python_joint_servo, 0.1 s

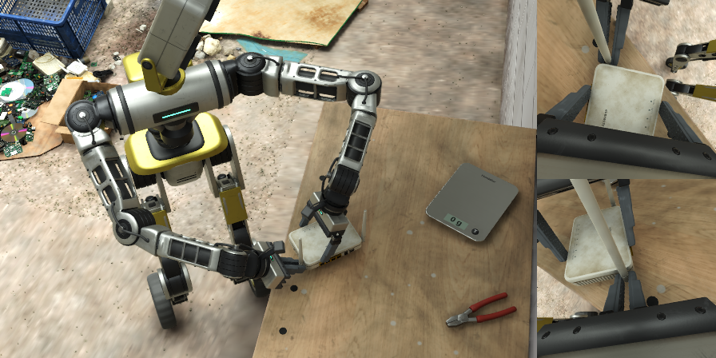R joints 60 -5 -52 55 -97 68 -56, 512 171 36, -7 78 -62, 100 9 0, 9. L joints 89 59 -92 97 -74 73 -51, 465 233 55, 3 -37 -93, -100 -9 0, 109. Torso joints 394. Camera 1466 -153 1617, -61 17 -77, 33 94 -6
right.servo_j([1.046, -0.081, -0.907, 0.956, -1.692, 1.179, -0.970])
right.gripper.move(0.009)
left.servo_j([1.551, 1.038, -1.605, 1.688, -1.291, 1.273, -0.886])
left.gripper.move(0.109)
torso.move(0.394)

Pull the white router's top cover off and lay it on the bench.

right.servo_j([1.030, -0.086, -0.911, 0.930, -1.689, 1.163, -1.003])
right.gripper.move(0.000)
left.servo_j([1.525, 1.036, -1.613, 1.686, -1.308, 1.245, -0.892])
left.gripper.move(0.100)
